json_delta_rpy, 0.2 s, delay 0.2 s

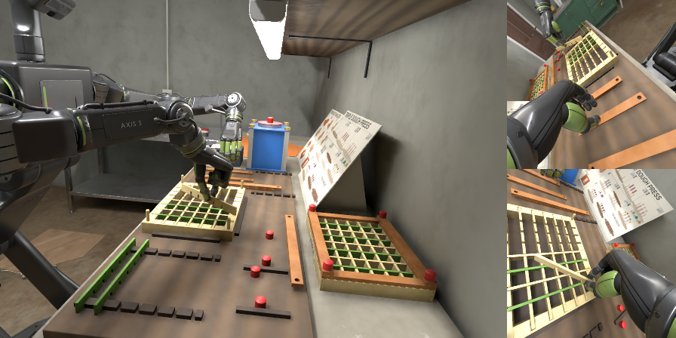R 518 -100 950, 1 1 -100, 69 72 1, 0, tips 15 39 124, 16 54 126, 7 45 63, -10 43 56, -22 42 51. L 490 299 936, 1 -1 -100, -1 100 -1, 17, tips 15 -31 124, 21 -63 126, 5 -63 126, -13 -63 121, -27 -66 109. Base. Camera 658 -793 1232, -6 96 -28, 99 8 7

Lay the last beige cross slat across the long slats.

{"right": {"position": {"x": -8.7, "y": 49.0, "z": -8.5}, "rotation": {"roll": 0.2, "pitch": 0.0, "yaw": 11.4}}, "left": {"position": {"x": 0.1, "y": 0.4, "z": -0.2}}}
